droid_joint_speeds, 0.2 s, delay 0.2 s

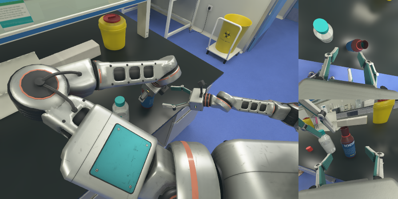R joints 75 9 -83 101 -160 40 30, 538 248 132, 35 87 -35, 93 -37 0, 120. L joints -22 121 41 136 -120 88 95, 495 359 197, 41 17 -89, 74 -64 22, 75. Torso joints 216. Camera -15 385 769, 64 -4 -77, 2 -100 7

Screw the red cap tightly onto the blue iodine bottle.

[0.00, -0.01, 0.00, -0.01, 0.00, 0.00, 0.00, 0.17, 0.65, -1.00, -0.23, 0.05, -0.60, 1.29, 0.23, 0.48, 0.000]
